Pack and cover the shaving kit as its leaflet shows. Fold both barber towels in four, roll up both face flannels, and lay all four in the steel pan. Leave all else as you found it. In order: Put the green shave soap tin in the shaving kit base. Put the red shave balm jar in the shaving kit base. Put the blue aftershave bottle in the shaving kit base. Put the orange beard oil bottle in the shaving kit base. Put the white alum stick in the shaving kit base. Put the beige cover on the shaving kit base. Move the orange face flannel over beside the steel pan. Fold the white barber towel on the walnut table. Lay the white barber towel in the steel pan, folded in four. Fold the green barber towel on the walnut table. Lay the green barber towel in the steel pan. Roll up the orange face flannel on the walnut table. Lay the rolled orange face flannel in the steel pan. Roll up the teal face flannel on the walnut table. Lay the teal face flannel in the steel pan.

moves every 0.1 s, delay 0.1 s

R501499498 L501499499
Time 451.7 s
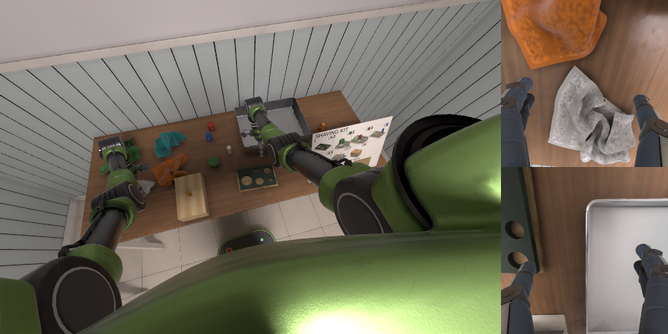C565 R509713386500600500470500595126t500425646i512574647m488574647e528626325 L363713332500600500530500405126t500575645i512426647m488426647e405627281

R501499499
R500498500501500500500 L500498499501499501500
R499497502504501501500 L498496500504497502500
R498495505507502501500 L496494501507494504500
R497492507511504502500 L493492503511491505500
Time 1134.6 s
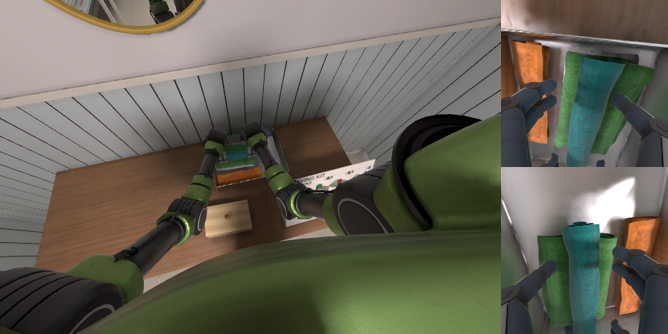C564 R498714379502599490522490403073t500454645i512544646m488544646e536649288 L461714370503600491477510597073t500546645i512456647m488456646e450641274

L500489498
hold
hold
L500498499
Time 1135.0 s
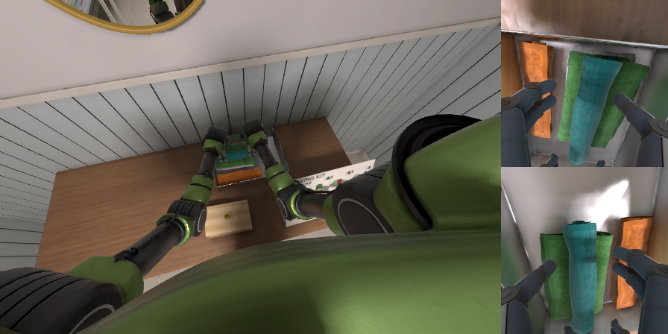C564 R498711379502599490522490403073t500454645i512544646m488545646e536649288 L461711370503599490477510597074t500546645i512456647m488455646e450642274

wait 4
R500498498
hold
hold
hold
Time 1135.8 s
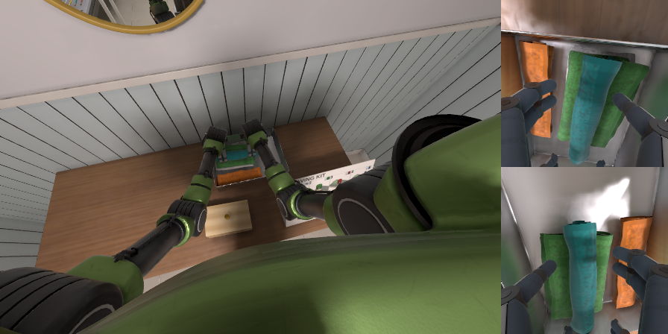C564 R498711379502599490522490403073t500454645i512544646m488545646e536649288 L461711370503599490477510597074t500546645i512456647m488455646e450642274

R499497498 L499497498
R499494497t500499500i500501500m500501500 L499493496t500501500i500498500m500499500
R499488494501500500500 L498485492501500500500
R498480490502500500500t500498500i500502500m500502500 L496477488t500502500i500497500m500497500
R497472486 L495467484502500501500i500498500m500498500
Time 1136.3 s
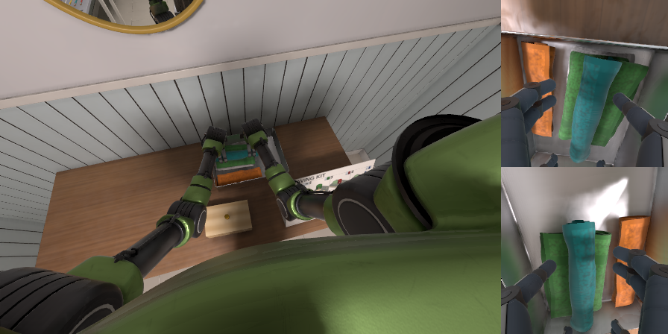C565 R498709378502599490522490403074t500454645i512545646m488545646e536649287 L461709369502600490477510597075t500547645i512455647m488455647e449642272

R497466483503500500500t500498500i500503500m500503500 L493460480503499501500t500502500i500498500m500497500
R497463481503500501500 L491457476504499501500
R497462479503501501500t500498500 L489458473504499501500t500502500i500498500m500498500
R496463476503501501500 L486463468504499501500
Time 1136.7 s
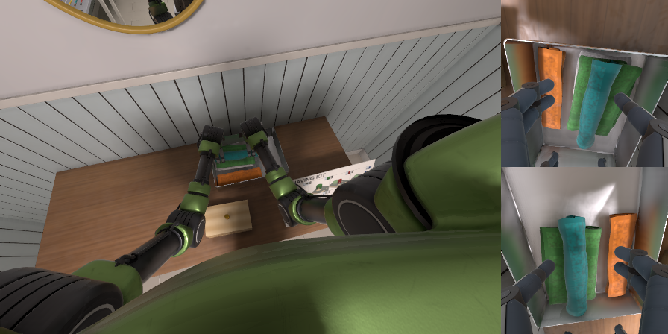C564 R497700374502600493522493403078t500452645i512547646m488547646e537650283 L459698365502600494477506597079t500548645i512453647m488452647e448646265

R495465473504501501500t500498500i500502500m500502500 L483468464504498502500t500502500i500498500m500498500
R495469469505501501500 L480472460504498502500
R495471466505501501500t500498500i500502500m500502500 L479474458505498502500t500502500i500498500m500498500
R495472464506502501500 L478475456505498502500
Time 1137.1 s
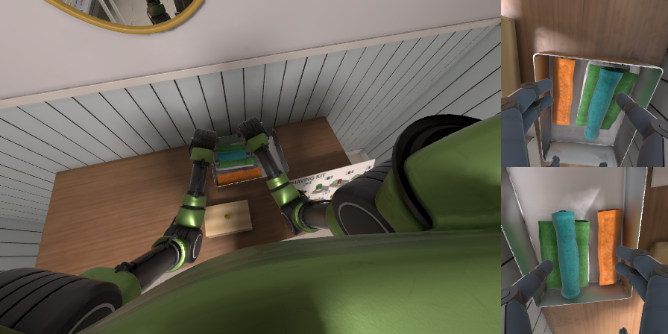C564 R495689366500600498521498402081t500450645i512549646m488549646e540652276 L454687355500600499475501597082t500550645i512451647m488451647e446650254

R495473464506502501500t500498500i500502500m500502500 L477476456505498502500t500502500i500498500m500498500
R495474463506502501500 L477476456505498501500
R495474464506502501500t500498500i500503500m500502500 L478476456505498501500t500502500i500498500m500498500
R495474464506502501500i500502500m500502500 L478476457505498502500
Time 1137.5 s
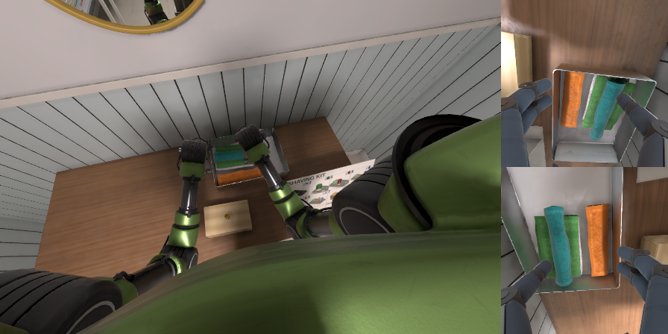C564 R494681356499600504519505402085t500448645i512550646m488550646e543653268 L447680342499600505473495596086t500552645i512449647m488449647e443653241

R495474465505501501500t500498500i500502500m500502500 L479477458505498502500t500502500i500498500m500498500
R496477467505501501500 L481479462505498502500
R497480471504501501500 L483481466504498501500
R498485478503501501500 L488486475
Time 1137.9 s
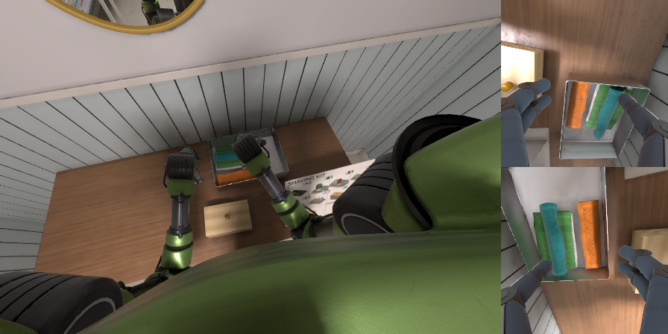C564 R492672344498599512518512402089t500446645i512552646m488552646e549653261 L439672328497599512471488595089t500554645i512447647m488447647e442653224

R498490486 L492491484502499501500
R499495493 L496495492
hold
L500499498
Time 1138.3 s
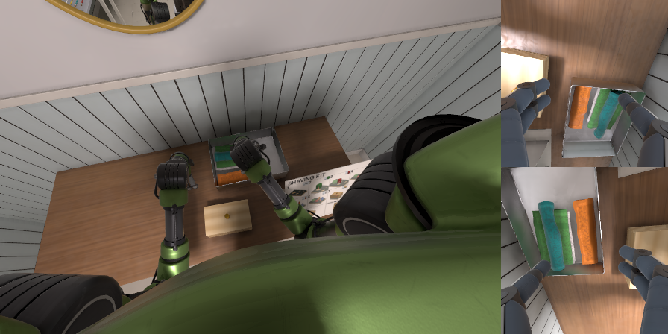C564 R491669341498599514517514402089t500446645i512553646m488552646e550653260 L437669323496599514470486594090t500554645i512447647m488447647e442653221

hold
hold
hold
hold
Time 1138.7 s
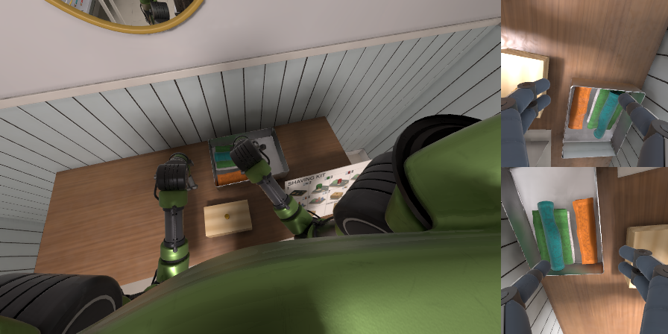C564 R491669340498599514517514402089t500446645i512553646m488552646e550653260 L437669323496599514470486594090t500554645i512447647m488447647e442653220

L501499498
hold
hold
hold
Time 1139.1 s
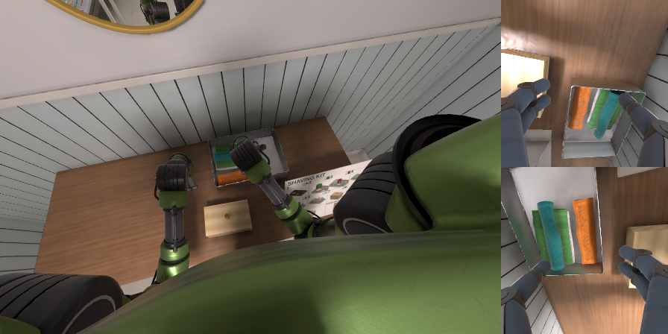C564 R491669340498599513517514402089t500446645i512553646m488552646e550653260 L437669323496599514470486594090t500554645i512447647m488447647e442653220

hold
hold
hold
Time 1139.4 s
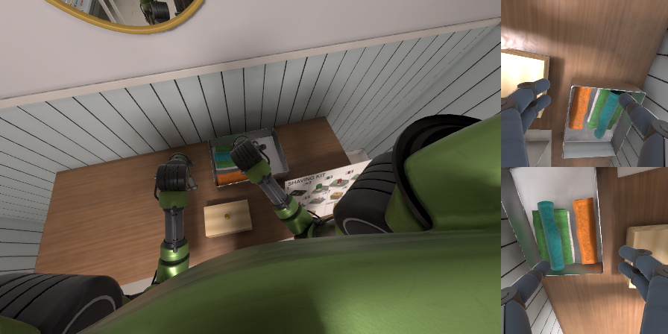C564 R491669340498599514517514402089t500446645i512553646m488552646e550653260 L437669322496599514470486594090t500554645i512447647m488447647e442653220

L500500499
done
